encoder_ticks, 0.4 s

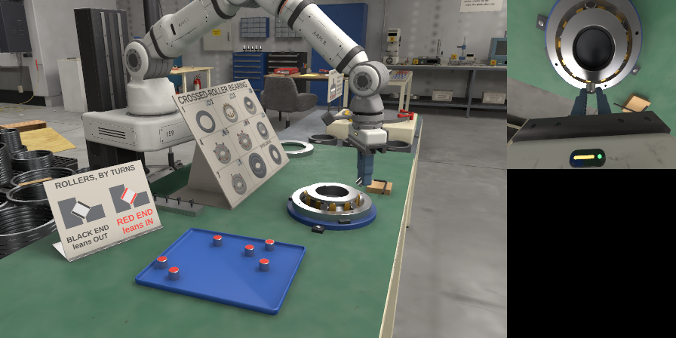R joints -1 58 71 2 49 139, 738 15 83, 3 2 -100, -65 76 0, 17. Torso joints 603. Base. Camera 1012 -834 389, -54 78 -31, 83 56 -1
2039,2711,2856,2069,2604,3631,17,603,0,0,2048

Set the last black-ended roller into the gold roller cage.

2020,2729,2814,2057,2644,3657,13,603,0,0,2048
